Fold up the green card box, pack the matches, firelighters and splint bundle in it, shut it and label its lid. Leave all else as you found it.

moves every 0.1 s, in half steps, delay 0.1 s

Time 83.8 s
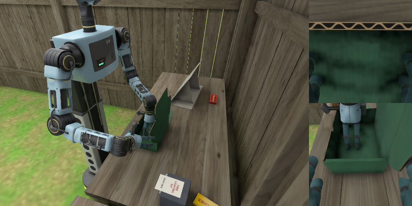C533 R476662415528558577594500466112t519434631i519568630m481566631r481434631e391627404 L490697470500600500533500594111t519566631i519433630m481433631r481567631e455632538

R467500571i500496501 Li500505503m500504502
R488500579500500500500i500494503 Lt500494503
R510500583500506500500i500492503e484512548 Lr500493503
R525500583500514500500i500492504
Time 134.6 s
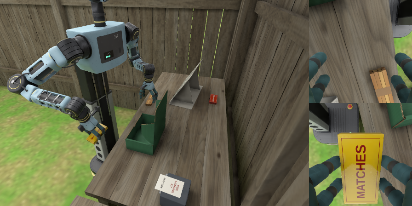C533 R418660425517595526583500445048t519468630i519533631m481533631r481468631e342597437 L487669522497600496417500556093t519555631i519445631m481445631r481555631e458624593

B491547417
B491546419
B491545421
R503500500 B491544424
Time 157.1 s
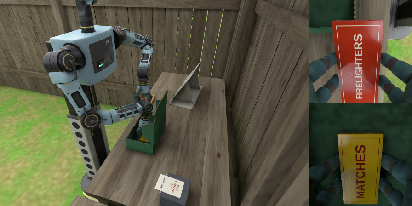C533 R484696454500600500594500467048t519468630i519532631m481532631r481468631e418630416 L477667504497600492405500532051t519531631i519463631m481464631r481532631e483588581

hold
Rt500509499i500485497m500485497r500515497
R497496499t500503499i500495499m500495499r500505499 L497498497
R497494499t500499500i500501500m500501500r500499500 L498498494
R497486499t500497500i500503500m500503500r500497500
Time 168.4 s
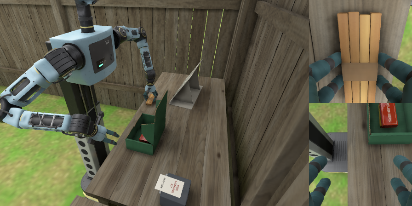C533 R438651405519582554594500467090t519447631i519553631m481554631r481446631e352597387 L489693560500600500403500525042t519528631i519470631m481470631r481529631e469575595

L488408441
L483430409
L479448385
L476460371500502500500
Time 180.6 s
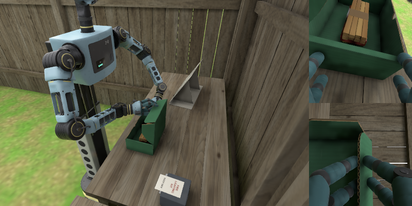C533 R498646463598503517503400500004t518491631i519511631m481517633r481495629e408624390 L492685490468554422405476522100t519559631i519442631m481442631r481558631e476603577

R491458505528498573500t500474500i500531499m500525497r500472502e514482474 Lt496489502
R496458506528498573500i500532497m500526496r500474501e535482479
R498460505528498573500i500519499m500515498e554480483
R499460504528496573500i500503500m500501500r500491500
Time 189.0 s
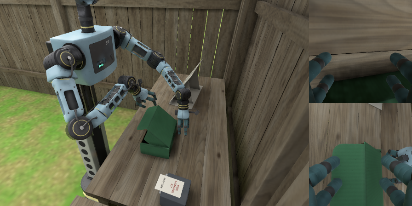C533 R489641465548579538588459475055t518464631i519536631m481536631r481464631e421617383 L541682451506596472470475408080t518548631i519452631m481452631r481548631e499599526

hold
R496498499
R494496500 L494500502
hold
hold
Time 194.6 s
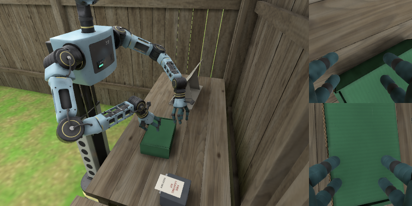C533 R494665437536589526590474465055t518464631i519536631m481535631r481464631e415610374 L536667458506592461433474430059t518538631i519462631m481461631r481538631e501592545

R495480353463516466500 L462496526486566477500t500495500i500505500m500505500r500495500
R495480353463516466500 L462498526486566477500t500495500i500505500m500505500r500495500
R497480353463516466500 L462500524486566477500t500495500i500505500m500505500r500495500
R497480353463518466500 L462500524486566477500t500494500i500505500m500505500r500494500
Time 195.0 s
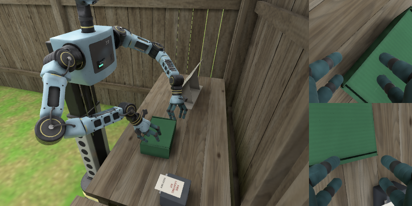C533 R494662413553584505580452465055t518464631i519536631m481536631r481464631e404602365 L531665462502588453410480461049t518533631i519468631m481467631r481532631e499592554

R497480353463518466500 L462500524486566477500t500494500i500505500m500505500r500494500
R497480353463518466500 L464500525485566476500t500494500i500506500m500505500r500494500
R497480353463518466500 L464500523485568476500t500494500i500506500m500506500r500494500e490498525
R496482362465516468500 L466500523486564477500t500494500i500506500m500506500r500494500
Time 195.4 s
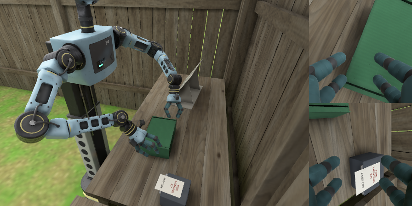C533 R494658389567572484566432469055t518464631i519536631m481536631r481464631e395594361 L525665465494584447400491496036t518526632i519473631m481472631r481526632e497592560

R497488399475512477500 L474500517490546484500t500494500i500506500m500506500r500494500
R497492444485506486500 Lt500494500i500506500m500506500r500494500
Re501494497 L493500505497512497500t500494500i500506500m500506500r500494500
Lt500494500i500506500m500506500r500494500
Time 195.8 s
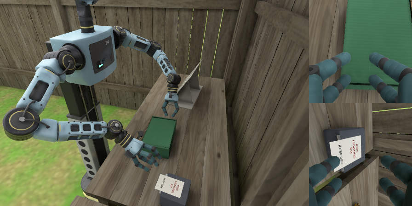C533 R494656370575559469554419476055t518464631i519536631m481536631r481464631e390590359 L520665468487582444403502524023t518519631i519480631m481478631r481520631e495592563

Lt500494500i500506500m500506500r500494500
Lt500495500i500506500m500506500r500494500
Li500505500m500506500
R496506501499500498500t500505500i500495500m500495500r500505500 Lt500497499i500504499m500504499r500496499
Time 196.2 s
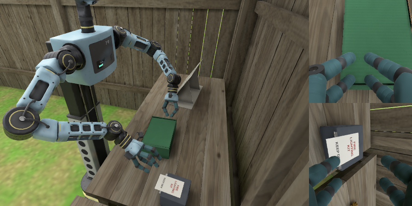C533 R494656369575558468553418477055t518464631i519536631m481536631r481464631e390589359 L520665468486582444404502526009t518512632i519486631m481485631r481513632e495592563

R494542500493500486500 Lt500499500i500502500m500503500r500499500
R491584499488498470500i500495500r500505500
R489614500484498461500t500505500i500495500m500495500r500505500
R490622501484496459500t500505500i500495500m500494500r500505500e500610572 Lm500501500
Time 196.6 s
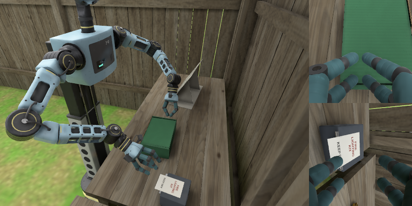C533 R494661369579552466548414480047t518469631i519532631m481532631r481468631e390594361 L520666468486582444404502526004t518510631i519490631m481489631r481510631e495592563

R501608502486496465500t500505500i500495500r500505500e516598571
R516584498488496470500t500505500i500495500m500494500r500505500
R533554493491498480500t500505500i500495500m500494500r500505500
R542530487t500505500i500495500m500494500r500505500
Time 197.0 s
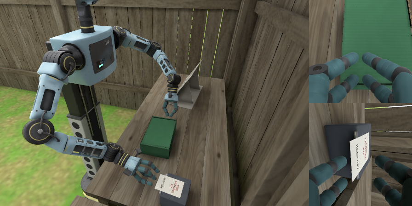C533 R495677368588531464529405488037t518474631i519527631m481527632r481473631e391609372 L520665468486582444404502526004t518510632i519490631m481490631r481511631e495592563

R535514490t500505500i500495500m500494500r500505500
R520506495499500498500t500505500i500495500m500494500r500505500
Rt500505500i500495500m500494500r500505500 L496498501
Rt500505500i500495500m500494500r500505500
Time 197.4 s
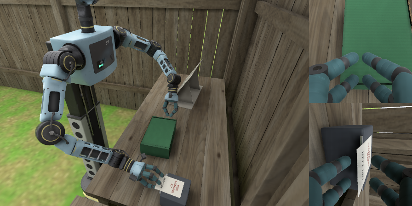C533 R501681366589526463524403490025t518480631i519522631m481520631r481478631e396614376 L520666468486582444404502526004t518510632i519490631m481490631r481511631e495592563

R498498501t500505500i500495500m500494500r500505500
Rt500505500i500495500m500494500r500505500
Rt501505500i500495500m500494500r500505500
Rt501505500i500495500m500494500r500505500
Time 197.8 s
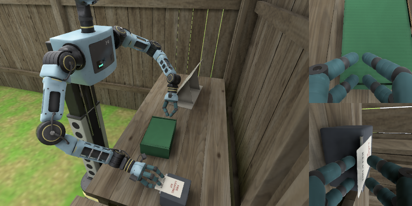C533 R501681366589526463524403490014t518486631i519516631m481514632r481484631e397615376 L520665468486582444404502526004t518510632i519490631m481490631r481511631e495592563

Rt500505500i500495500m500494500r500505500
Rt500505500i500495500m500494500r500505500
Rt500505500i500495500r500505500
Ri500495500m500498499r500505500
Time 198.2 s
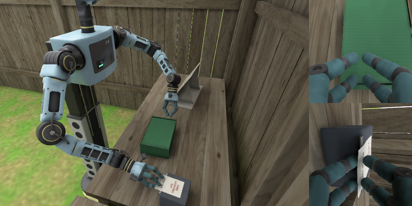C533 R501681366589526463524403490002t519492631i519511631m481507632r481489631e397614376 L520665468486582444404502526004t518510632i519490631m481490631r481511631e495592563

R498496501i500499500m500499499r500505500
R500484500501500502500t500504498i500495498m500492497r500505498
R500470500501500504500t500508496i500488494m500484493r500511495
R500458500502500506500t500512493i500481489m500478488r500516490
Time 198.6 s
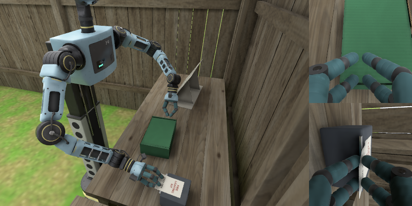C533 R501681366589526463524403490000t519494632i519509632m481508632r481493632e396614376 L520665468486582444404502526004t518510632i519490631m481490631r481511631e495592563

R498448501503500508500t500512493i500481489m500479488r500517490
R498432501506500511500t500511494i500482490
R499418503507498514500m500481489
R500412513508498516500i500483491
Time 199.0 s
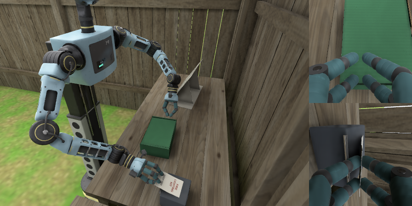C533 R501673366588530464528405488000t519496630i519507630m481505631r481493631e393610372 L520665468486582444404502526004t518510632i519490631m481490631r481511631e495592563

R499418528506498517500
R499440564505496515500e505468477
R496464597504496511500e512498498
R495484625503494508500e516526516
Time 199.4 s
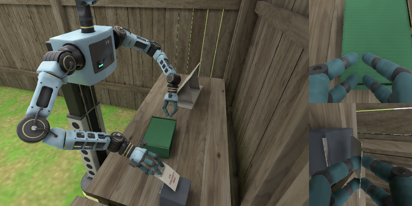C533 R501661369585540466537408485000t519496630i519507630m481505631r481493630e391601365 L520665468486582444404502526004t518510632i519490631m481490631r481511631e495592563

R495492637502494506500
R495496644501494504500
R494498646501494504500
R494498646501494504500
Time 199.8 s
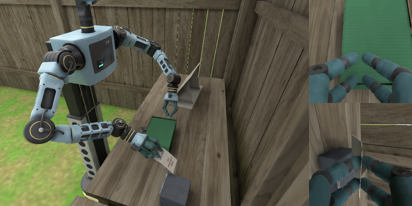C533 R500659390584544469541410485000t519496630i519507630m481505631r481493630e394607369 L520665468486582444404502526004t518510632i519490631m481490631r481511631e495592563

R494496646502492506500e532560561
R496496646502492506500e534558567
R496496646502492506500e536556572
R496498646501494504500e537556580
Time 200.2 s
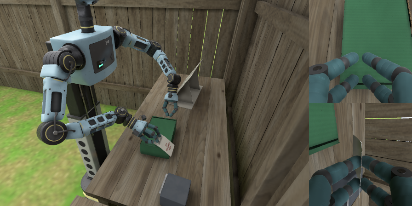C533 R500659413584546472544411486000t519496630i519507630m481505631r481493630e398617378 L520665468486582444404502526004t518510632i519490631m481490631r481511631e495592563

R494498646503494503500e537552587
R494498646503494503500e537546593
R494496640502494506500
R495496601501494504500
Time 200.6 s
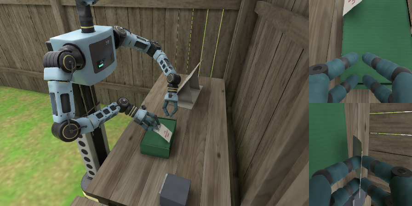C533 R499659436584548475546412486000t519496630i519507630m481505631r481493630e404625392 L520665468486582444404502526004t518510632i519490631m481490631r481511631e495592563

R497496558
R497498522
hold
Rt500510495r500518490
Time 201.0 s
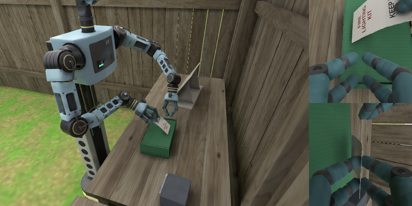C533 R499659449584550477548413487000t519496630i519507630m481505631r481493630e407628401 L520665468486582444404502526004t518510632i519490631m481490631r481511631e495592563

hold
R497504499 L497500497
R497522497 L492504477
R492542496 L486508454
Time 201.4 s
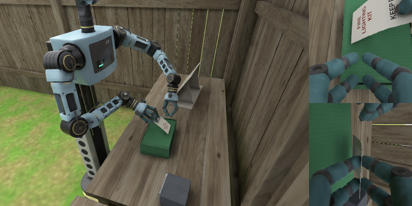C533 R499659449584550477548413487000t519496630i519507630m481505631r481494630e407628401 L520665468486582444404502526004t518510632i519490631m481490631r481511631e495592563

R487554498 L480510437
R479558501501500502500 L479512427
R476554504503500508500 L478512425
R476550504504500511500 L478512425
